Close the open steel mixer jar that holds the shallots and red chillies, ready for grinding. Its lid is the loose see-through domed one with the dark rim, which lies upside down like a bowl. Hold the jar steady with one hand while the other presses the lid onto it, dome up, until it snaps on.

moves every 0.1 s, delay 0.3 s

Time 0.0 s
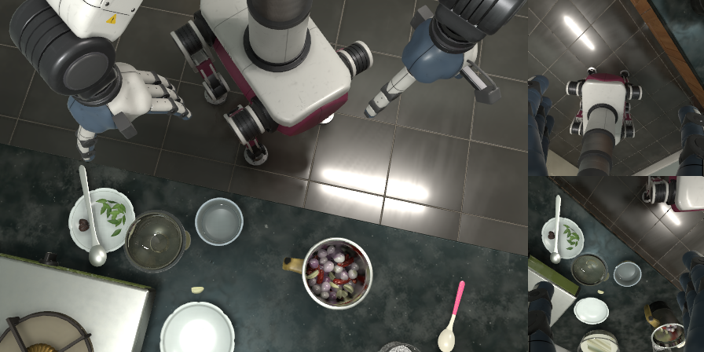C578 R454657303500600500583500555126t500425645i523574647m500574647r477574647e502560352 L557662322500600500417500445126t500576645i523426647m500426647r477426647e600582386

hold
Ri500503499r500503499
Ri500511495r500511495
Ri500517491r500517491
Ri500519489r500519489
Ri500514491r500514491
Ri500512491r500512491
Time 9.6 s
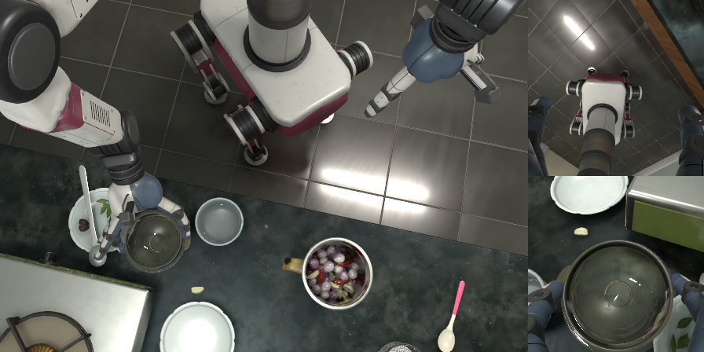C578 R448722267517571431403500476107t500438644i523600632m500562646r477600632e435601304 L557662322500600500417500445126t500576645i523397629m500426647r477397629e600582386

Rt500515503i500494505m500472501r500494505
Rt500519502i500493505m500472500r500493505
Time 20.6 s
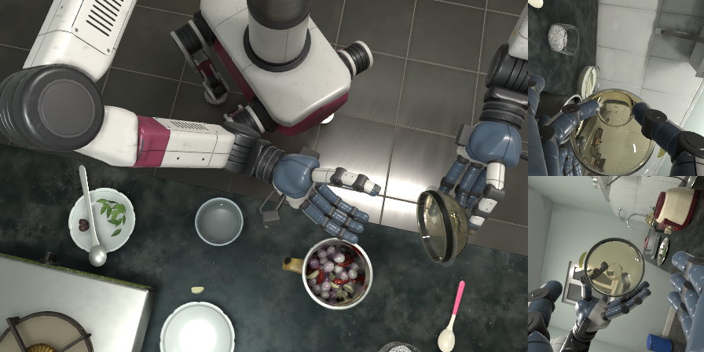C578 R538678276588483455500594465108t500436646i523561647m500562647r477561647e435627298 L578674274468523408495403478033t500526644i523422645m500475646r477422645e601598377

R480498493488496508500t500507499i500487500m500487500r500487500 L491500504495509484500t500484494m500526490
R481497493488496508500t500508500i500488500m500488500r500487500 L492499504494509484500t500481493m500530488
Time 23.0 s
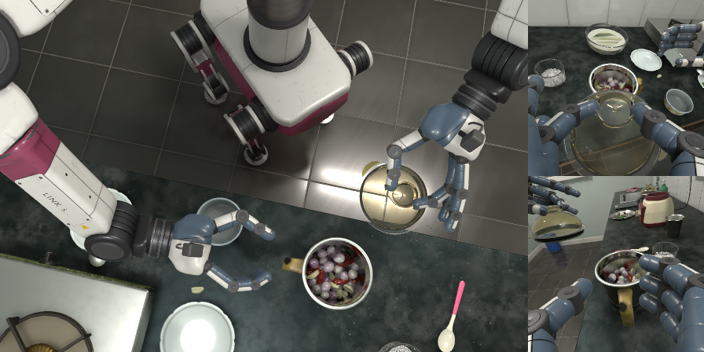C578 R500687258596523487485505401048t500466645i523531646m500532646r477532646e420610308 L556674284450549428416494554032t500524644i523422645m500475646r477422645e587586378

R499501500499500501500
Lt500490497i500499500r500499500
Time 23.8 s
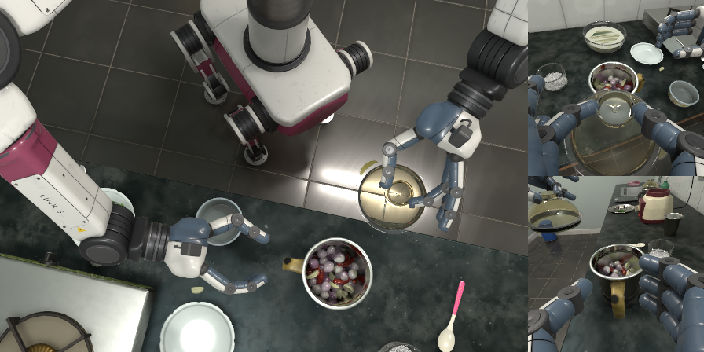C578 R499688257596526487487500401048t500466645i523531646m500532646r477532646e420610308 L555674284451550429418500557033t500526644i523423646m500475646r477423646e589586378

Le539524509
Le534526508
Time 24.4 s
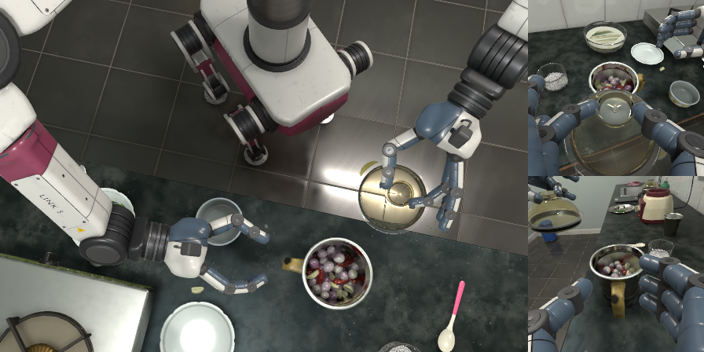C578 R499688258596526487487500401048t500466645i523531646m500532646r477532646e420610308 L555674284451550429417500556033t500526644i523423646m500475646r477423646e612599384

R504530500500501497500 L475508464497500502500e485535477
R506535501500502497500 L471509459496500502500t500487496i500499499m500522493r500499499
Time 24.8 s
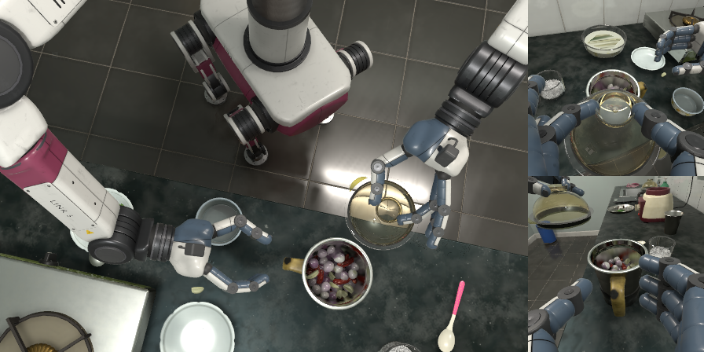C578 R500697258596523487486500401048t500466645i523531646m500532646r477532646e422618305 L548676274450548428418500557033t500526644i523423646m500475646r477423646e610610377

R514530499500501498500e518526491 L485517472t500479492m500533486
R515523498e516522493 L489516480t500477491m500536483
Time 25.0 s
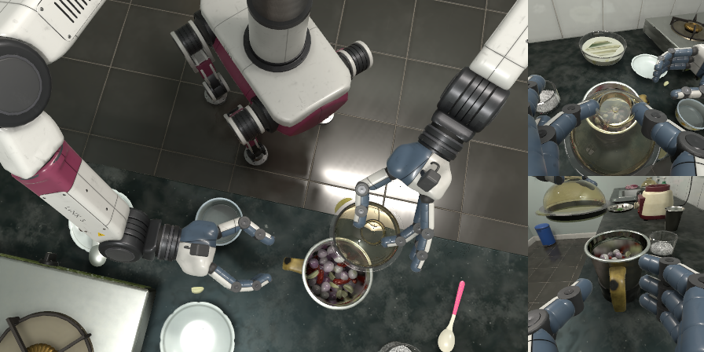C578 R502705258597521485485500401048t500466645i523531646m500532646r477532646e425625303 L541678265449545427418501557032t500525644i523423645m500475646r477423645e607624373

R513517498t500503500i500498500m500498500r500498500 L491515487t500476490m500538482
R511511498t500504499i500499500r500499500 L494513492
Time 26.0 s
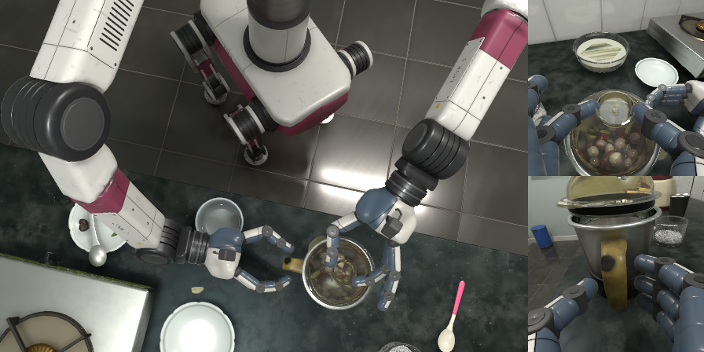C578 R511718257597519484484500401035t500473645i523526646m500526646r477527646e436637298 L535689254449544426418501557033t500525644i523423645m500475647r477423645e596646368

Rt500499500 Lt500488497i500499500m500519494r500499500
L500500500t500488496m500521493
L500502500
L500503500t500487496
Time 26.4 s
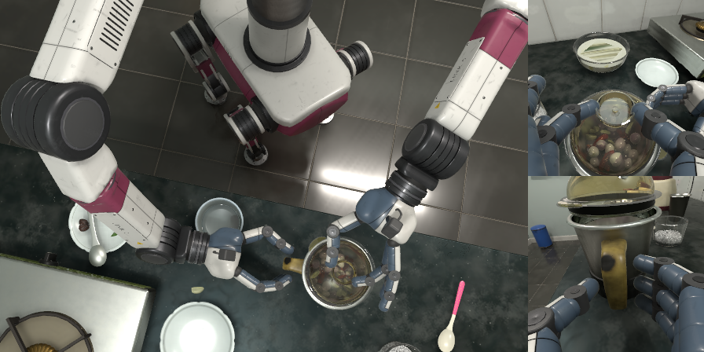C578 R511718257597519484484500401036t500473645i523526646m500526646r477526646e436637298 L535689254450544426418501557033t500526644i523423645m500475647r477423646e596646368

L500504500
L500505500
L500505500
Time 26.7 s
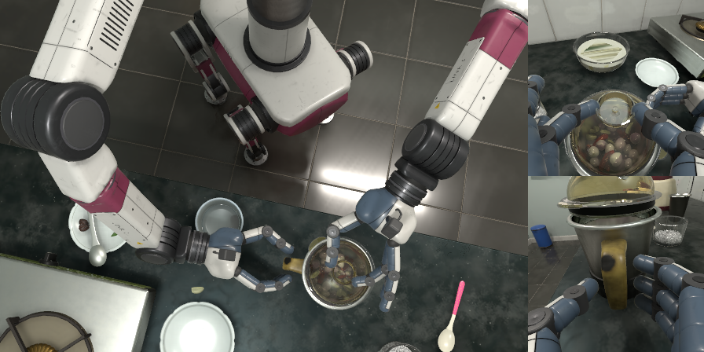C578 R511718257597519484484500401036t500472645i523526646m500526646r477526646e436637298 L535690254450544426418501557033t500525644i523422645m500475647r477422645e596646368

L500504500
L500504500
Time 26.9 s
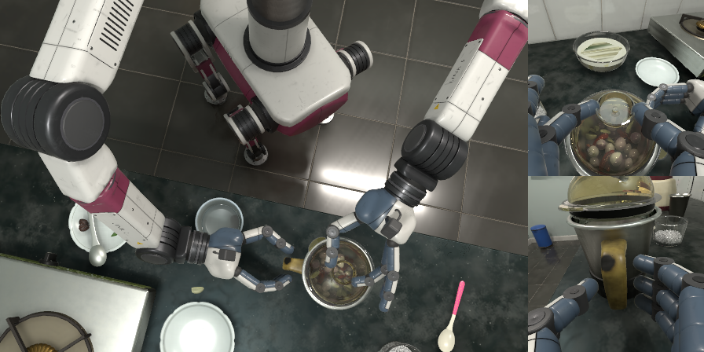C578 R511718257597519484484500401036t500472645i523526646m500526646r477526646e436637298 L535690254449544426418501557033t500525644i523422645m500475647r477422645e596647368

L500503500
L500503500
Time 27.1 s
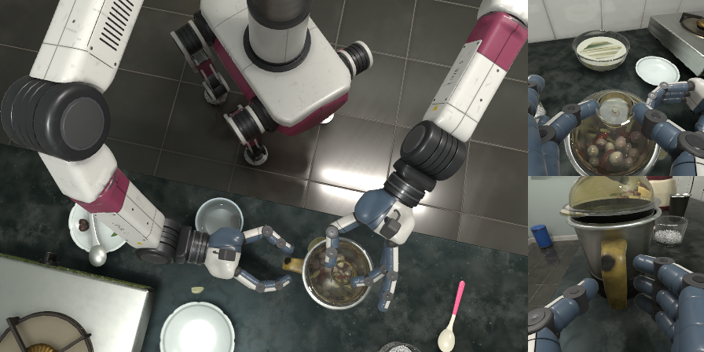C578 R511718257597519484484500401036t500472645i523526646m500526646r477526646e436637298 L535691254449544426418501557033t500525644i523422645m500475647r477422645e595648368

L500503500
hold
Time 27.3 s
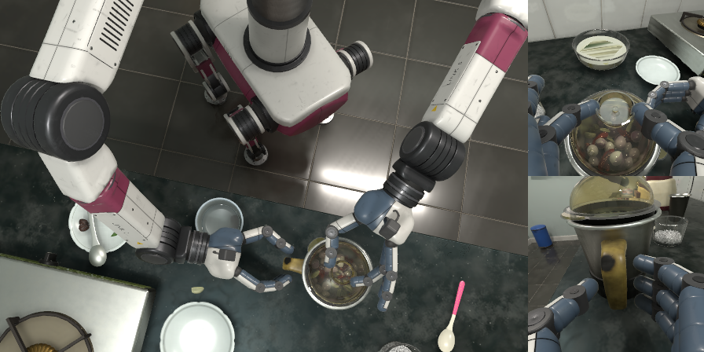C578 R511718257597519484484500401036t500472645i523526646m500526646r477526646e436637298 L535692254449544426418501557033t500525644i523422645m500475647r477422645e595649368

L500502500t500486496m500522492
Lt500483494m500527489
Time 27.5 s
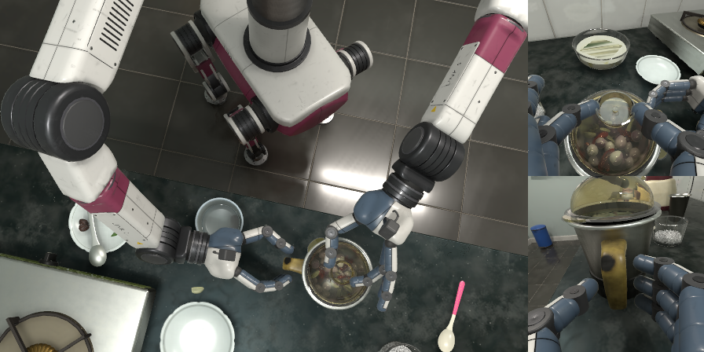C578 R511718257597519484484500401036t500472645i523526646m500526646r477526646e436637298 L535693254450544426418501557033t500525644i523422645m500475647r477422645e595649368

L500502500t500480493m500532487
Lt500477491m500535484
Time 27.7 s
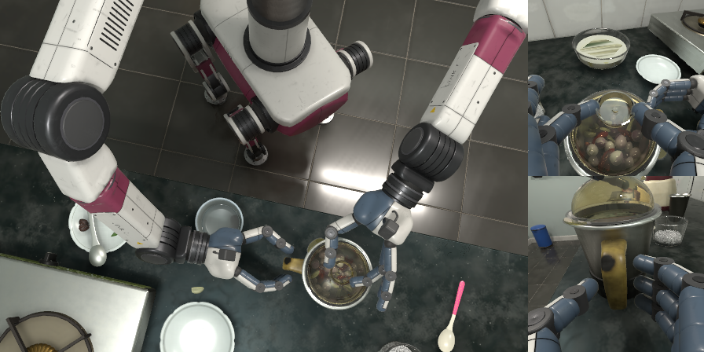C578 R511718257597519484484500401036t500472645i523526646m500526646r477526646e436637298 L535693254450544426418501557033t500525644i523422645m500475647r477422645e595649368

Lt500474489m500539481
Lt500471487m500542477
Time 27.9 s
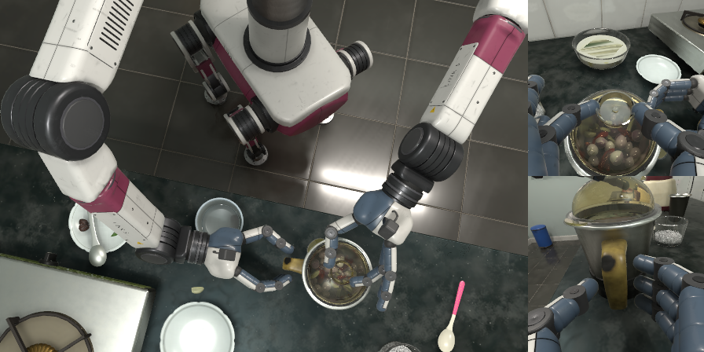C578 R511718257597519484484500401036t500472645i523526646m500526646r477526646e436637298 L535693254450544426418502557032t500526644i523422645m500475646r477422645e595650368

Rt500502500i500498500m500498500r500498500
Rt500505500i500496500m500495500r500496500 Lm500543477
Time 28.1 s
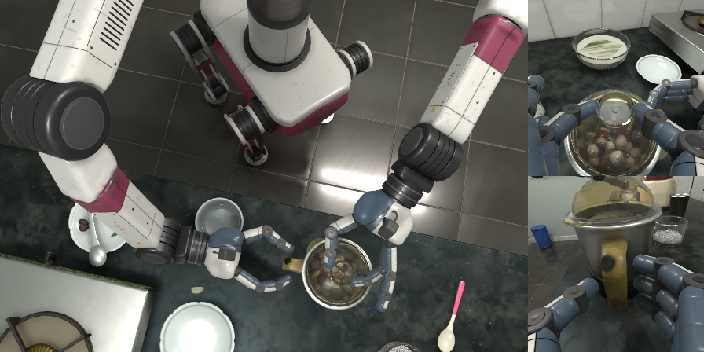C578 R511718257597519484484500401036t500472645i523526646m500526646r477526646e436637298 L535693254450544426418502557032t500525644i523422645m500475646r477422645e595650368

Ri500496500 Lt500472488
Rt500505500i500496500m500495500r500496500
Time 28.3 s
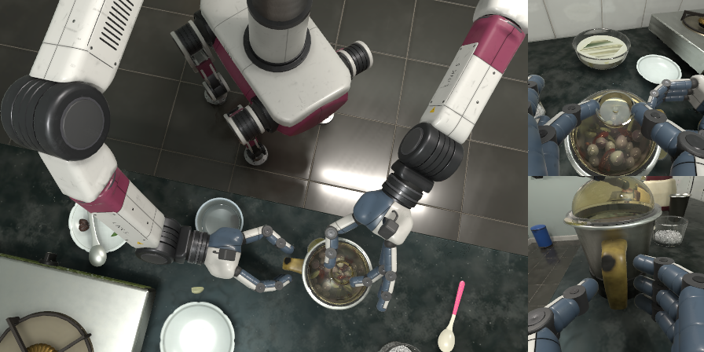C578 R511718257597519484484500401036t500472645i523526646m500526646r477526646e436637298 L535693254450544426418502557032t500525644i523422645m500475646r477422645e595650368

Rt500504500i500496500m500495500r500496500
Rt500504500i500496500m500495500r500496500
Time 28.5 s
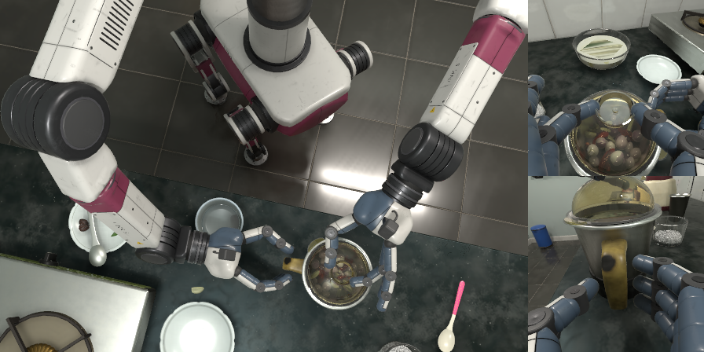C578 R511718257597519484484500401031t500475645i523524646m500523646r477524646e436637298 L535693254450544425418502557032t500525644i523422645m500475646r477422645e595650368

Rt500504500i500496500m500495500r500496500
Rt500504500i500496500m500495500r500496500
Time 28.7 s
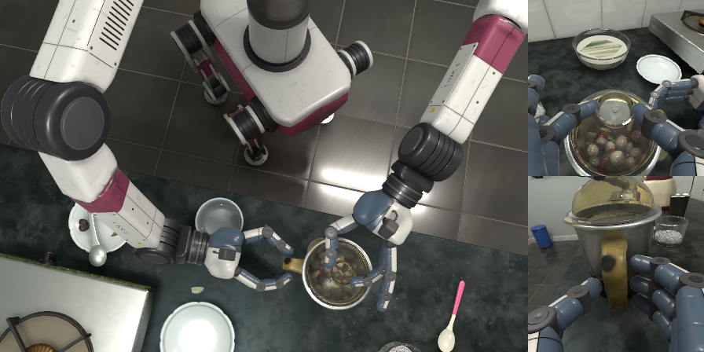C578 R511718257597519484484500401026t500477645i523522646m500521646r477522646e436637298 L535693254450544425418502557032t500525644i523422645m500475646r477422645e595650368

Rt500504500i500499500m500501500r500496500
Rt500499500i500501500m500501500r500496500
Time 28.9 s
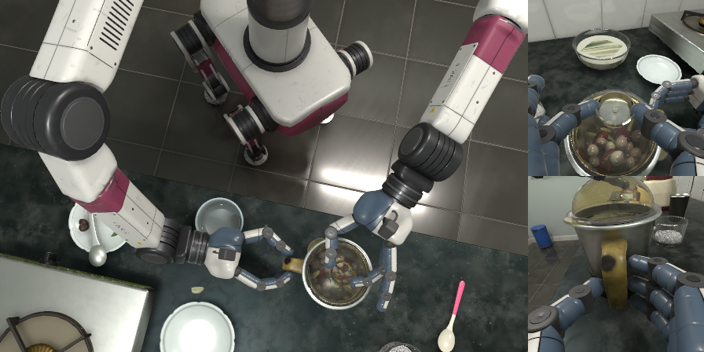C578 R511718257597519484484500401021t500479645i523520646m500518647r477520646e436637298 L535693254450544425418502557032t500525644i523422645m500475646r477422645e595650368

Rt500502499i500499500m500498499r500500499
Rt500505498i500496499m500495499r500498499
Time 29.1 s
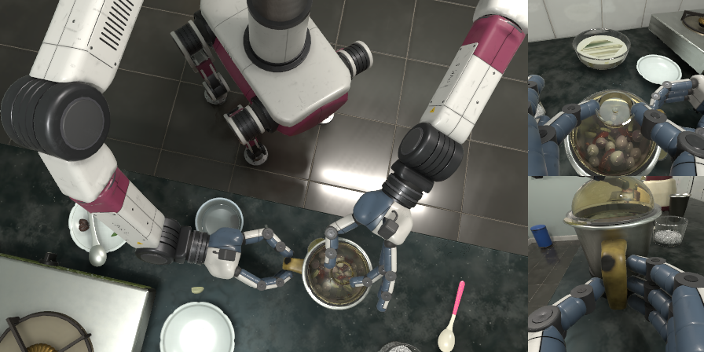C578 R511718257597519484484500401019t500480645i523519647m500517647r477518646e436637298 L535693254450544425418502557032t500525644i523422645m500475646r477422645e595649368

Rt500507498
hold
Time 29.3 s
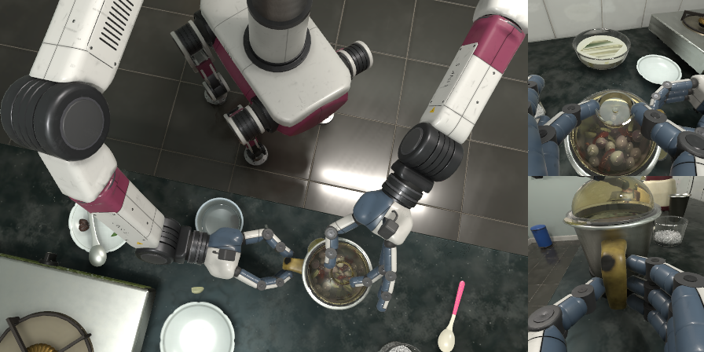C578 R511718257597519484484500401021t500480645i523519647m500519647r477518647e436637298 L535693254450544425418502557032t500525644i523422645m500475646r477422645e595649368

Rr500497499
hold
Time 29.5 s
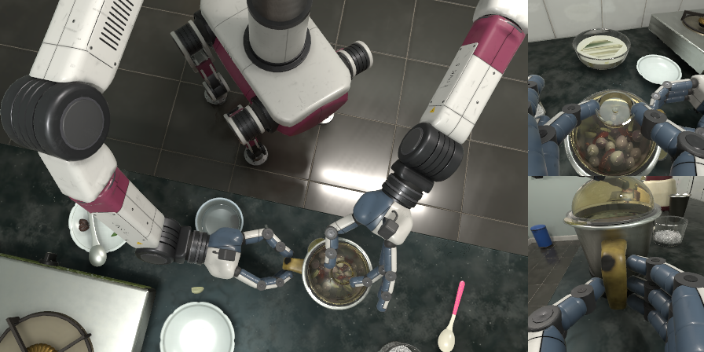C578 R511718257597519484484500401019t500481645i523519647m500517647r477518646e436637298 L535693254450544425418502557032t500525644i523422645m500475646r477422645e595650368

hold
Rt500508497i500495499m500494498r500496499 L500504501
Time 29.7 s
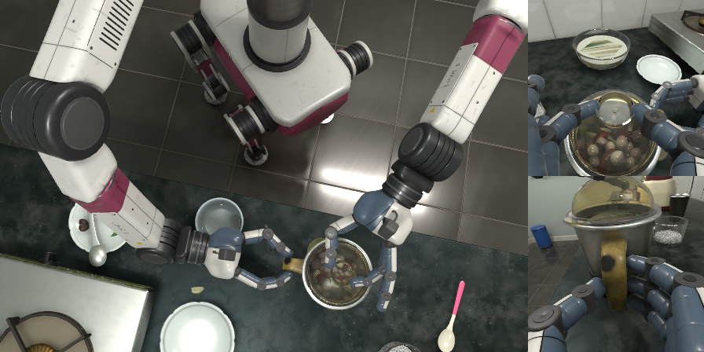C578 R511718257597519484484500401018t500481645i523519647m500517647r477518646e436637298 L535693254450544425418502557032t500525644i523422645m500475646r477422645e595650368

Rt500517493i500491497m500489496r500491497 L500505501
Rt500526487i500485495m500484494r500486495 L500506500
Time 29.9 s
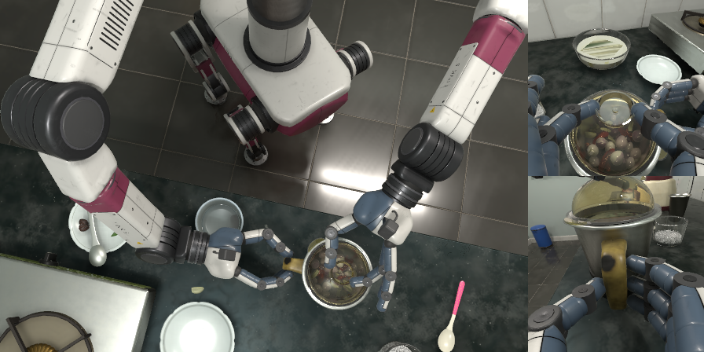C578 R511718257597519484484500401018t500481645i523519647m500517647r477518646e436637298 L535693254450544425418502557032t500525644i523422645m500475646r477422645e595650368

Rt500527486i500485494m500484494r500486495 L500508500
Ri500484494m500483494r500485495 Lt500473488m500542478
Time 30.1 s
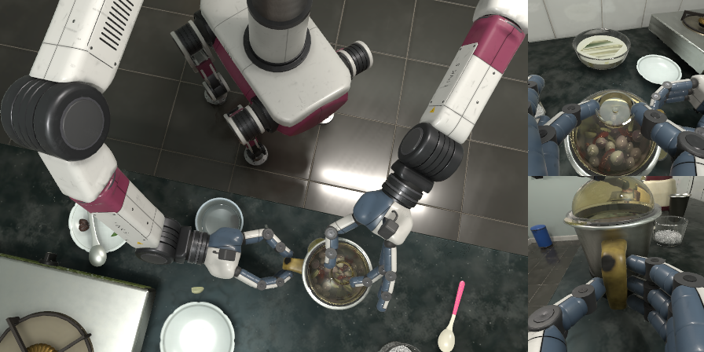C578 R511718257597519484484500401018t500482645i523518647m500517647r477517646e436637298 L535693254450544425418502557032t500525644i523422645m500475646r477422645e595650369

L501509500
hold
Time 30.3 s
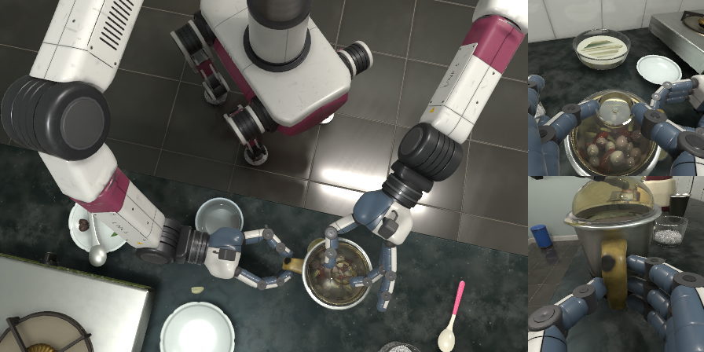C578 R511718257597519484484500401016t500483644i523518646m500517647r477517646e436637298 L535693254450543425418502557032t500525644i523422645m500475646r477422645e594650369

hold
L501506500
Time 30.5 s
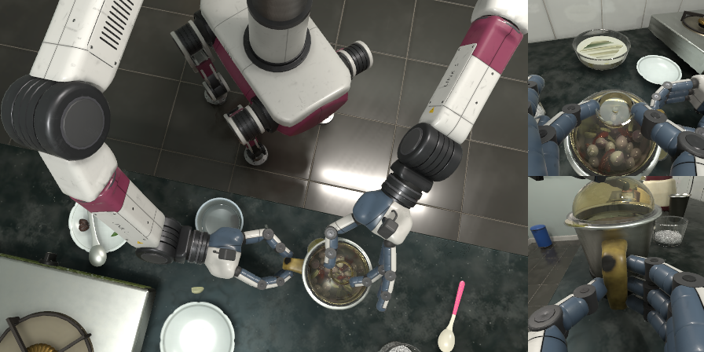C578 R511718257597519484484500401016t500483644i523518646m500517647r477517646e436637298 L534694254450543425418502557032t500525644i523422645m500475646r477422645e594651369

L501504500
L501502500
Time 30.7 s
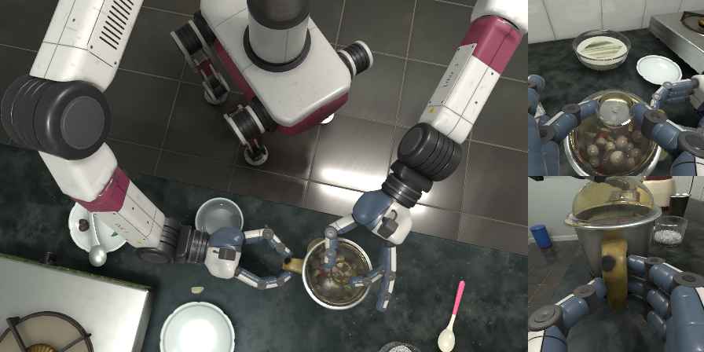C578 R511718257597519484484500401016t500483644i523518646m500517647r477517646e436637298 L534694254450543425418502557032t500525644i523422645m500475646r477422645e594651369

L501500500
hold
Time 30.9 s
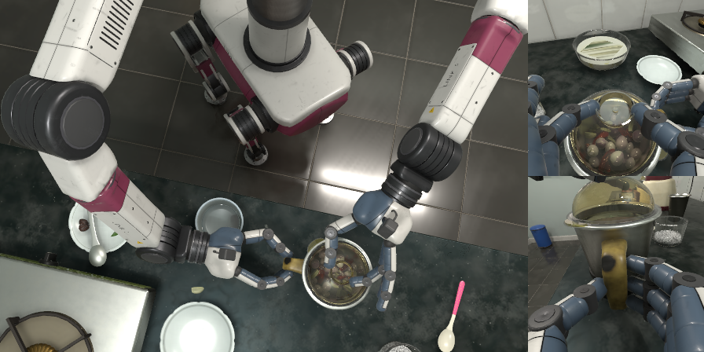C578 R511718257597519484484500401016t500483644i523518646m500517647r477517646e436637298 L534694254450543425418502557032t500525644i523422645m500475646r477422645e595650369

L500499500
hold
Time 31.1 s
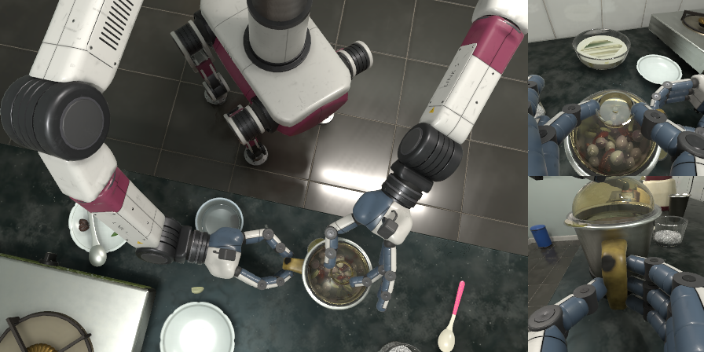C578 R511718257597519484484500401016t500483644i523518646m500516647r477517646e436637298 L535693254450544425418502557032t500525644i523422645m500475646r477422645e595650369

hold
L500500501
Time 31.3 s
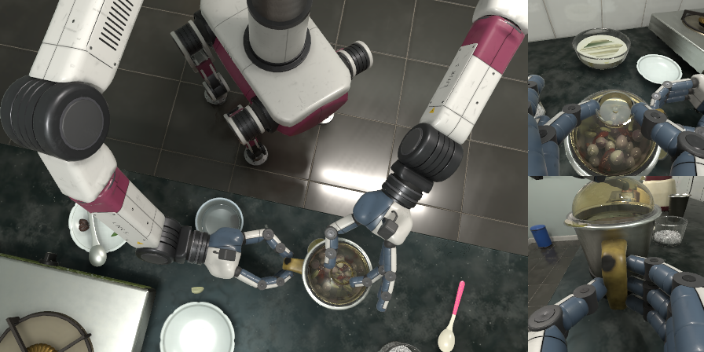C578 R511718257597519484484500401016t500483644i523518646m500516647r477517646e436637298 L535693254450544426418502557032t500525644i523422645m500475646r477422645e595650368

L500501501
hold
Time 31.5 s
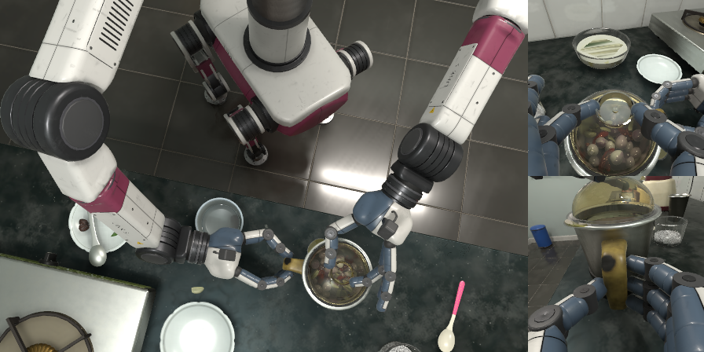C578 R511718256597519484484500401016t500483644i523518646m500516647r477516646e436637298 L535693254450544426418502557032t500525644i523422645m500475646r477422645e595650368

hold
Rt500514494i500492497m500491497r500492497 Lt500486496m500523492
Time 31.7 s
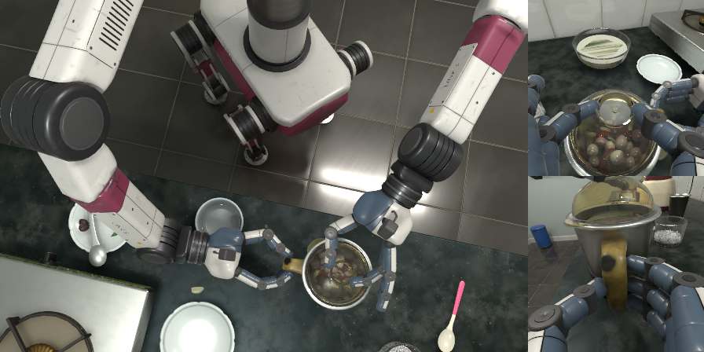C578 R511718256597519484484500401016t500483644i523518646m500516647r477517646e436637298 L534693254450544426418502557032t500525644i523422645m500475646r477422645e595650368

Rt500500501i500499500m500499500r500499500 Lt500501500m500501500
Rt500498500i500501500m500501500r500501500 L501501500t500502500m500499500
Rt500498500i500503500m500503500r500503500 Lt500503500m500497500
